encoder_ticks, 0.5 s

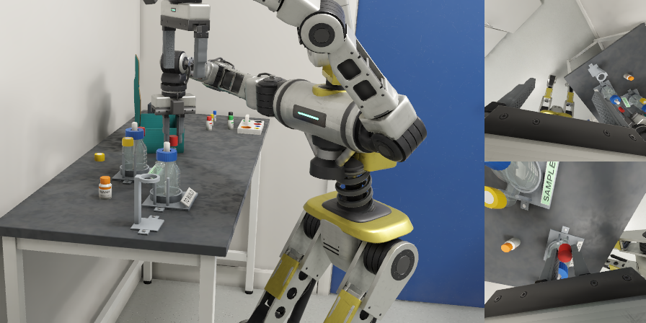R joints 83 95 -64 131 -77 104 -41, 273 -366 154, -1 0 -100, -98 19 1, 24. L joints 142 -8 -136 35 -22 111 -148, 467 34 415, 0 0 -100, 0 -100 0, 110. Torso joints 349. Base. Camera 1062 1106 592, -55 -79 -28, -83 56 5
2988,3133,1317,3542,1172,3228,1579,24,3666,1961,501,2441,1797,3306,369,110,349,0,0,2048

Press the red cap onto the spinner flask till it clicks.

2966,3143,1296,3552,1146,3191,1573,0,3665,1961,501,2441,1797,3306,369,110,349,0,0,2048
